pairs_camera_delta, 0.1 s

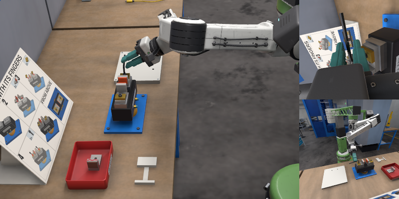R -84 -140 1697, -82 35 46, 56 69 46, 18. Base. Camera 1117, -8 -78 -62

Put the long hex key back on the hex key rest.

position x=-3 y=-1 z=+1 rotation rx=-0.3 ry=-3.1 rz=-2.5 | base forward=+0 left=+0 turn_left=+0.0
